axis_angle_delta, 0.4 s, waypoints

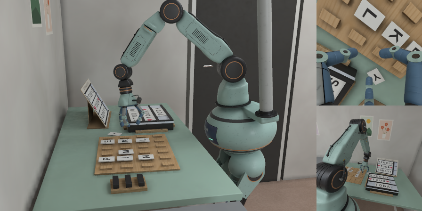R 443 -68 72, -10 17 -98, 99 2 -10, 73, tips 0 -33 139, 26 15 137, -61 35 147. Base. Camera 612 1329 541, -20 -94 -26, -98 21 0

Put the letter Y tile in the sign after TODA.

position: 3.1 -3.3 -0.7; rotation: -0.36 -0.11 -0.93 16.1; gripper: 6.6; thumb: 0.0 -0.1 -0.3; index: 0.3 0.2 -0.3; middle: 1.6 -0.9 0.0
base: 0.0 0.0 0.0
